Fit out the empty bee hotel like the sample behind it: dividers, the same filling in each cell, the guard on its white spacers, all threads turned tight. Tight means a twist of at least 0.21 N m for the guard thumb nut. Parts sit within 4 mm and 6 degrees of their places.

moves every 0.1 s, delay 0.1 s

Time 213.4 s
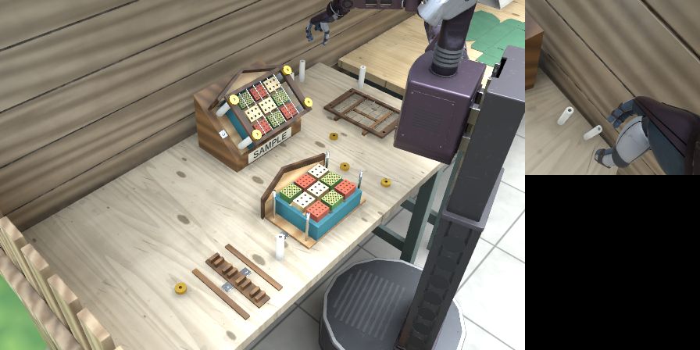C542 R545717671500600499421500561043t513511604i520568606m505567605r492534556l482533550e627668636

R476539522501508500500
R486549511
R494545503
R498533499
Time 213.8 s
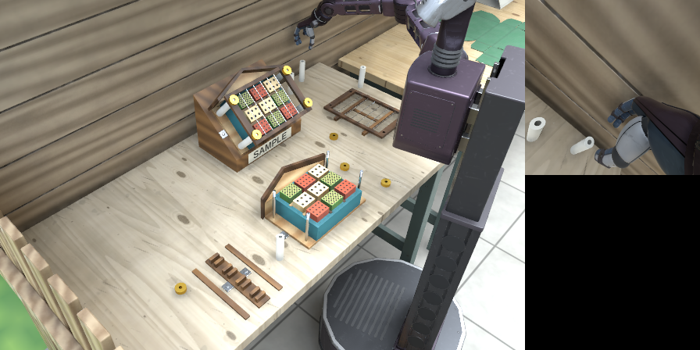C542 R536731682501600499428501570043t513511604i520568606m505567605r492534556l482533550e611673636

R499516497
hold
R499500497
hold
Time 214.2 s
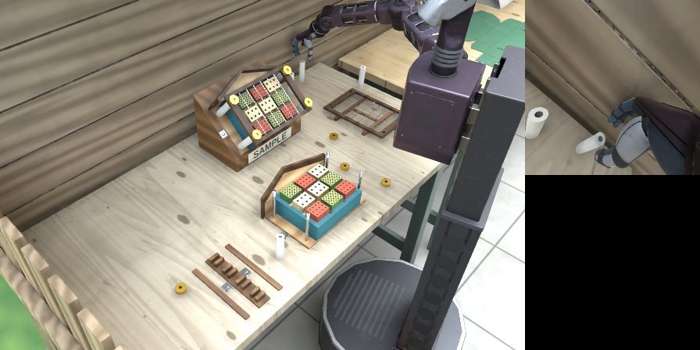C542 R535739682500600500428501570043t513511604i520568606m505567605r492534556l482533550e609677635

hold
R500507499t500506500i500495500m500495500
R501515499e495504500
R501519499i500495500m500495500
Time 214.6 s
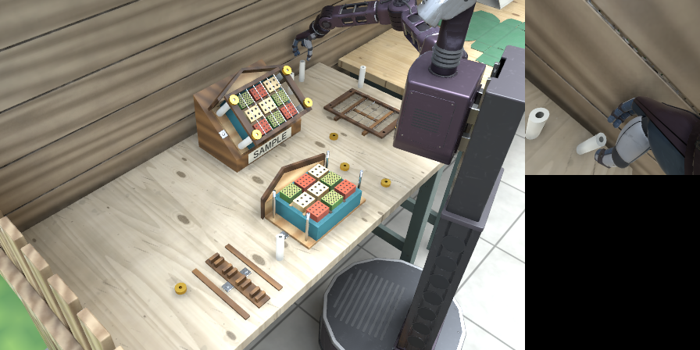C542 R535740682500600500428500570042t513512605i520567606m505566605r492534556l482533550e609677635

R501518499501499501500t500504500i500494500m500495500
R500511499t500504500i500494500m500495500
R500504498i500494500m500495500
Rt499504500i500494500m500495500
